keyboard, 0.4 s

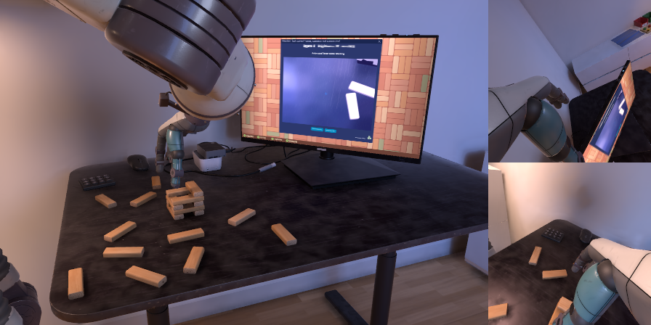R -191 331 898, -20 97 -13, -49 1 87, 66, tips 21 -1 153, 21 117 154, 9 54 92. L 101 -175 1160, 0 100 0, -86 -1 -50, 119, tips 21 14 152, 30 -130 154, 6 -130 154. Camera 424, 0 32 95, 100 1 0

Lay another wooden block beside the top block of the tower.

R> a107 f25 w18 i5 q9 l7
